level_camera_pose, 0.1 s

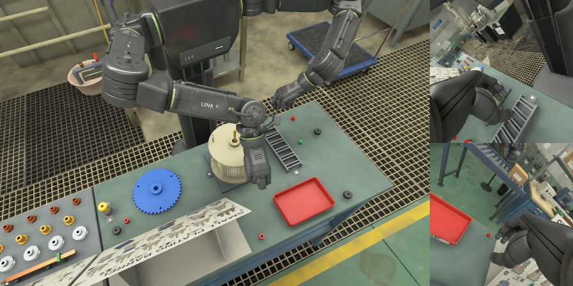R 90 645 321, -1 100 1, 23 2 -97, 24, tips 12 21 104, 20 57 105, 6 58 105, -8 34 56, -18 33 50. L 202 668 609, -1 100 0, 100 1 6, 24, tips 13 -21 104, 20 -58 106, 5 -58 105, -8 -34 56, -18 -33 50. Base. Camera 824, -5 82 57, 100 6 0
R523661330499600501523502403024t500500500i500500500m500500500r500500500l500500500 L551667402499600500600501506024t500500500i500500500m500500500r500500500l500500500 B500500500

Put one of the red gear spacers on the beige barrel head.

R529670316500600500524500403024 L562677412500600501600500506024r500500499
